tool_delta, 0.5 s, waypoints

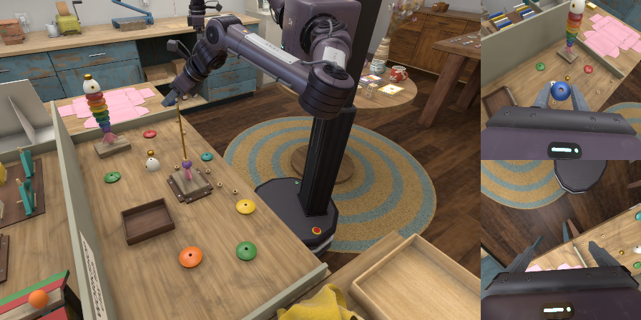R -173 317 1226, -1 100 0, 12 1 -99, 110. L -219 357 763, -69 71 16, 23 0 97, 39. Camera 626, 0 61 79, 100 0 0

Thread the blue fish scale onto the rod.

R500500500 L501431419500500500496
